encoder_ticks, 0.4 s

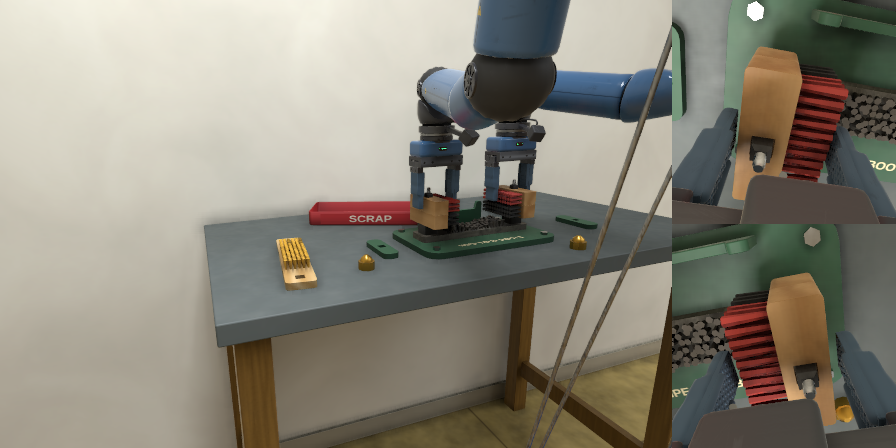R joints -17 9 90 0 -99 18, 473 -94 913, -1 0 -100, -1 -100 0, 75. L joints -17 9 90 0 -99 17, 472 92 913, 0 0 -100, -1 -100 0, 67. Torso joints 812. Base. Camera -257 553 1083, 92 -31 -25, -33 -94 -3
1853,2150,3072,2049,918,2247,75,1849,2147,3077,2048,920,2238,67,812,0,0,2048

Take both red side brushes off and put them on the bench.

1852,2149,3073,2049,919,2248,48,1849,2147,3078,2048,920,2237,48,812,0,0,2048
